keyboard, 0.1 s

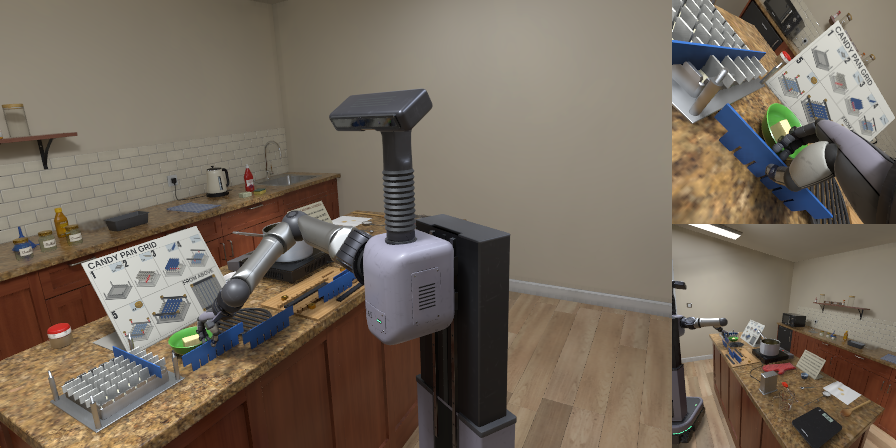R -390 601 1128, -11 99 8, -80 -14 58, 14, tips 12 26 104, 20 53 105, 5 52 105, -8 34 55. Base. Camera 657, -2 26 97, 100 8 0

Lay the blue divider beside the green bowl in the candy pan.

-
